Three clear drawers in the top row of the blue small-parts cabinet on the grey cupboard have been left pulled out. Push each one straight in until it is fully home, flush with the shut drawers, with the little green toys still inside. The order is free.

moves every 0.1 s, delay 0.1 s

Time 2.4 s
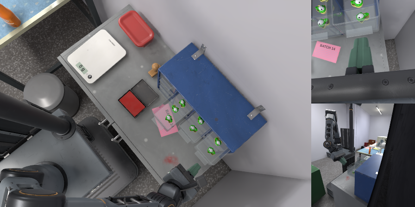C578 R534713241562558553565500424000e445621222

hold
hold
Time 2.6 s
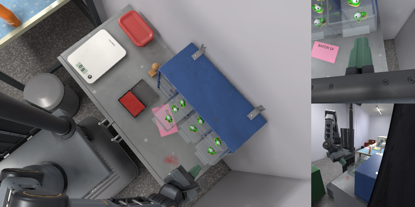C578 R534714241562558552564500423000e447622222

hold
hold
R504507502
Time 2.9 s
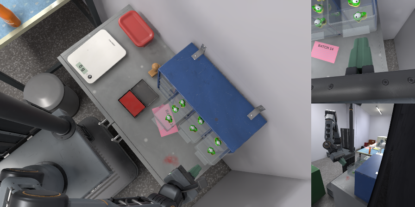C578 R534714241562558552564500423000e446622222

R509514504
R514515508
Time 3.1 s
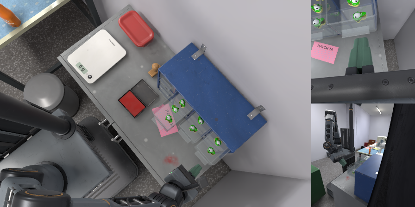C578 R535716241562558552564500423000e448623222

R516510511
R517504514500500499500
